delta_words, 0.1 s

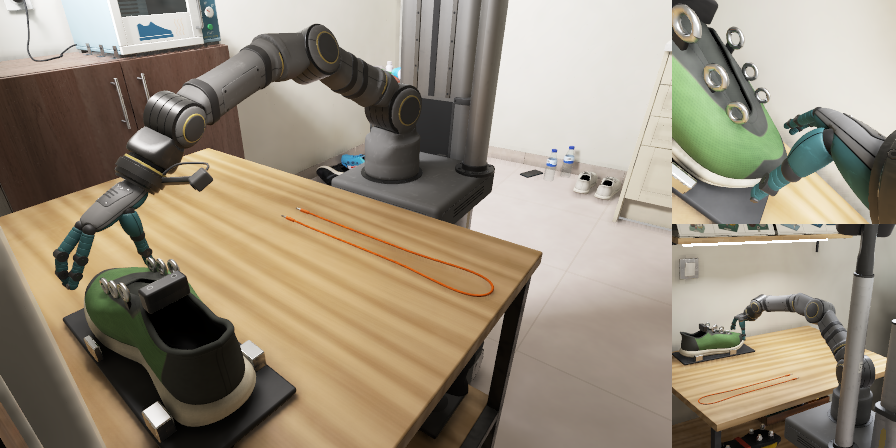R -307 315 467, -12 98 -14, -66 -19 -73, 81, tips 13 -10 103, 18 89 104, 3 90 105. Base. Camera 1193, -2 48 87, 100 4 0

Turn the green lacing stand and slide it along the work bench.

R left 2 down 26 near 3 tipaway 0t500500500 B500500500
